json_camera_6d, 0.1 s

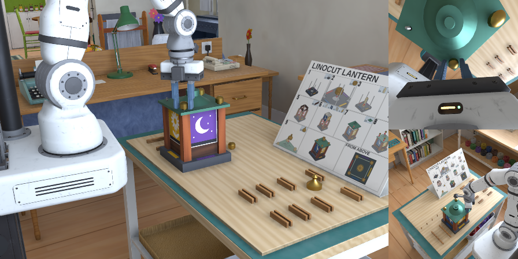R -30 -71 1244, 3 94 33, 96 7 -28, 31. Base. Camera 1368, -3 -94 -33
{"arm": {"position": [-0.030, -0.071, 1.244], "rotation": [0.290, -0.324, 0.900, 0.956, 0.066, -0.285], "gripper": 0.031}, "base": [0.000, 0.000, 0.000]}

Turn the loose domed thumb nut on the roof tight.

{"arm": {"position": [-0.030, -0.071, 1.245], "rotation": [-0.245, -0.311, 0.918, 0.969, -0.111, 0.220], "gripper": 0.031}, "base": [0.000, 0.000, 0.000]}
